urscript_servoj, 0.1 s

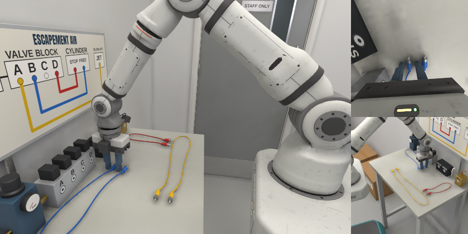R joints -5 46 100 -2 34 93, 611 47 12, 0 -2 -100, -100 -7 0, 30. Torso joints 553. Base. Camera 219 510 418, 33 -88 -36, -93 -36 4
servoj([-0.0926, 0.8091, 1.7413, -0.0326, 0.5944, 1.6196])
rq_move(184)
set_torso([0.553])
set_base([0.000, 0.000, 0.0000])

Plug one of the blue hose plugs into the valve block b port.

servoj([-0.0928, 0.8121, 1.7397, -0.0330, 0.5934, 1.6201])
rq_move(254)
set_base([0.000, 0.000, 0.0001])
